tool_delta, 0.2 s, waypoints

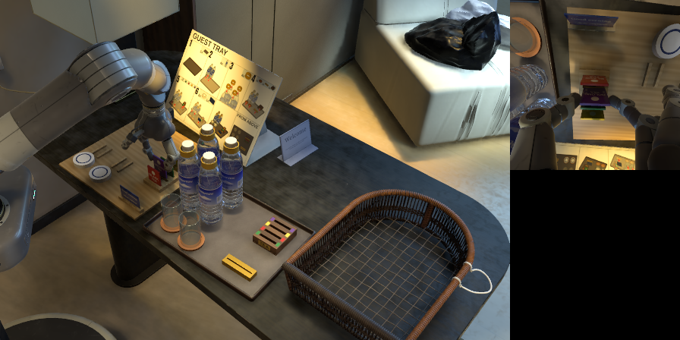R -260 1082 1275, -2 100 1, -77 -2 64, 47, tips 0 -36 176, 30 116 164, 0 34 178, -30 117 163. Base. Camera 1934, 1 66 75, 100 -2 0

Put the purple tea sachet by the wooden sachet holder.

R500500448500500500485t500504499i500493504m500494499r500494504 B500500500
